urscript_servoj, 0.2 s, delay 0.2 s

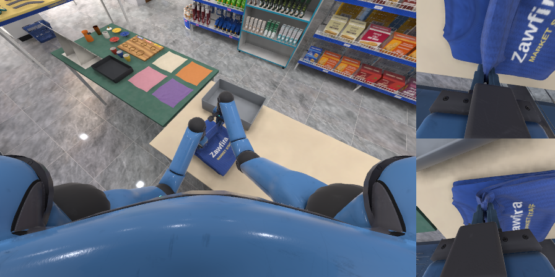R joints -15 27 77 3 -100 53, 593 -69 132, 6 7 -100, -61 -79 -9, 12. L joints -26 7 107 -3 -113 -13, 434 57 131, 4 4 -100, -62 -79 -6, 13. Torso joints 752. Base. Head 0 62. Camera 95 0 858, 47 0 -88, 0 -100 0
servoj([-0.2572, 0.4800, 1.3426, 0.0533, -1.7510, 0.9295]) # right
rq_move(224) # right
servoj([-0.4527, 0.1137, 1.8736, -0.0569, -1.9675, -0.2355]) # left
rq_move(220) # left
set_torso([0.752])
set_base([0.000, 0.000, 0.0000])
set_head([0.0018, 1.0827])

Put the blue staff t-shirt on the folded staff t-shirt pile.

servoj([-0.2571, 0.4852, 1.3590, 0.0535, -1.7748, 0.9318]) # right
rq_move(238) # right
servoj([-0.4537, 0.1197, 1.8905, -0.0580, -1.9931, -0.2375]) # left
rq_move(234) # left
set_torso([0.743])
set_base([0.000, 0.000, -0.0002])
